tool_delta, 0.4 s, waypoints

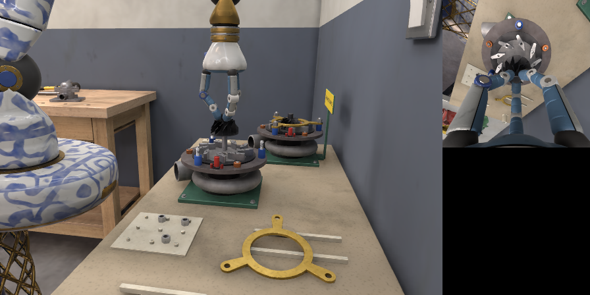R 7 136 728, -1 100 0, 99 1 -11, 9, tips 0 -12 147, 11 7 146, -12 7 146. Base. Camera 317, 0 28 96, 100 -1 0

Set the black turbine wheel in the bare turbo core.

R498500508503502500502t500521488i475483481m525484481 B500500500
